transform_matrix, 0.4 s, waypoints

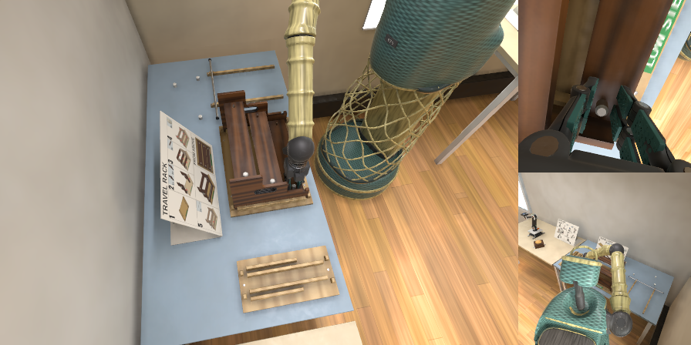R 757 215 71, 0 0 -100, -94 34 0, 30. Base. Camera 1127 600 1059, -24 -43 -87, -87 50 0
matrix: -0.344 -0.939 0.002 0.757 -0.939 0.344 -0.002 0.215 0.001 -0.003 -1.000 0.071; gripper: 0.030
base: 0.000 0.000 0.000

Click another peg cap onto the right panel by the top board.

matrix: -0.342 -0.940 0.003 0.774 -0.940 0.342 0.000 0.186 -0.001 -0.003 -1.000 0.153
